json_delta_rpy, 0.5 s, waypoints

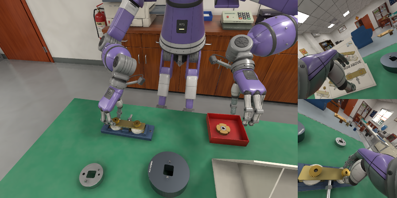R 524 -212 61, 0 -1 -100, 89 -45 0, 22, tips 11 26 124, 25 62 125, 6 63 126, -10 41 58. L 530 218 172, 42 2 -91, -88 -22 -41, 66, tips 15 -6 124, 24 -87 126, 6 -87 125, -10 -40 66. Base. Camera 912 40 534, -74 -20 -65, -22 97 -5

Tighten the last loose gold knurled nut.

{"right": {"position": {"x": -0.1, "y": 0.8, "z": -0.9}, "rotation": {"roll": 0.1, "pitch": 0.5, "yaw": 33.8}, "grip": 0.38, "thumb": {"thumb_x": 2.6, "thumb_y": -6.7, "thumb_z": 0.1}, "index": {"index_x": -0.6, "index_y": 9.2, "index_z": 0.0}, "middle": {"middle_x": -0.1, "middle_y": 8.4, "middle_z": 0.0}, "ring": {"ring_x": 0.0, "ring_y": -0.1, "ring_z": 5.9}}, "left": {"position": {"x": -0.4, "y": -0.6, "z": -0.2}, "rotation": {"roll": -0.4, "pitch": -0.1, "yaw": 0.1}, "thumb": {"thumb_x": 0.0, "thumb_y": -0.1, "thumb_z": 0.0}, "index": {"index_x": 0.0, "index_y": 0.2, "index_z": 0.0}, "middle": {"middle_x": 0.0, "middle_y": 0.5, "middle_z": 0.0}, "ring": {"ring_x": 0.0, "ring_y": -0.2, "ring_z": -0.3}}, "base": {"forward": -0.8, "left": 0.3, "turn_left": 0.0}}
